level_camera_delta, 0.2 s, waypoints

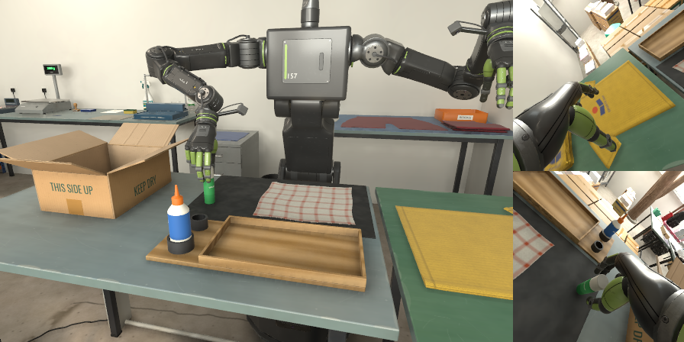R -138 287 870, 0 100 1, -13 1 -99, 50, tips 15 14 124, 24 79 125, 7 79 125, -10 40 66, -21 39 60. L 565 81 789, 0 100 0, 24 0 97, 96, tips 15 12 123, 23 -106 124, 6 -106 125, -10 -40 67, -22 -39 60. Base. Camera 373, 0 31 95, 100 1 0

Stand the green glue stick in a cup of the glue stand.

R500500500500500500491t500505500i500495500m500495500r500500500l500501500 L500500500t500500500i499500500m500500500r500500500l500500500 B500500500
